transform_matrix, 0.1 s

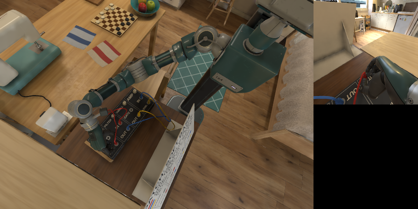R 596 -251 90, -31 49 -81, 84 54 0, 10, tips 18 29 107, 18 65 108, 6 44 74, -10 40 66, -22 39 60. Base. Camera 616 -125 796, -38 -10 -92, -55 83 13
matrix: -0.441 0.842 -0.312 0.596 0.683 0.540 0.491 -0.251 0.582 0.003 -0.813 0.090; gripper: 0.010; thumb: 0.018 0.029 0.107; index: 0.018 0.065 0.108; middle: 0.006 0.044 0.074; ring: -0.010 0.040 0.066; little: -0.022 0.039 0.060
base: 0.000 0.000 0.000

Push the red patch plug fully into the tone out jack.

matrix: -0.445 0.841 -0.307 0.595 0.688 0.540 0.485 -0.251 0.573 0.004 -0.819 0.090; gripper: 0.003; thumb: 0.018 0.034 0.107; index: 0.018 0.060 0.108
